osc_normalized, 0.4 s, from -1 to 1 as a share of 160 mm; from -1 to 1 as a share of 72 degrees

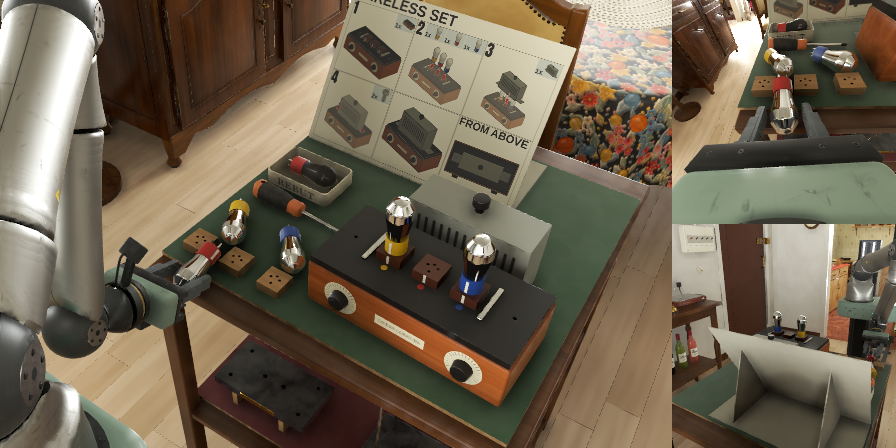R 421 155 28, 91 6 -41, 7 -100 0, 50. Camera -85 -407 794, 64 38 -67, 54 -84 3

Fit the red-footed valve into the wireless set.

[0.008, 0.001, -0.031, 0.000, -0.004, 0.000, 0.08]
